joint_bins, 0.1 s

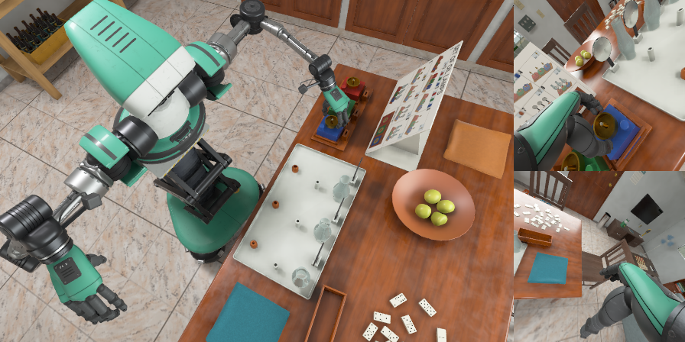R joints 108 82 -42 110 -98 115 -142, 397 -417 435, -1 0 -100, 94 -34 -1, 96, tips 15 -12 123, 21 106 124, 4 106 125, -13 107 122, -28 104 102. L joints 103 104 -99 115 86 -46 0, 447 441 98, -1 0 -100, -98 19 1, 59, tips 15 -10 124, 24 -84 126, 7 -84 125, -10 -41 62, -22 -40 56. Torso joints 182. Base. Camera 755 -260 1092, -36 31 -88, 78 62 -10

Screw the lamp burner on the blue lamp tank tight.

128 128 128 128 128 128 128 255 128 128 128 128 128 128 128 128 128 128 128 128 128 128 128 125 125 130 136 99 113 183 158 128 128 128 128 128 128 128 128 128 128 128 128 128 128 128 128 128 128 128
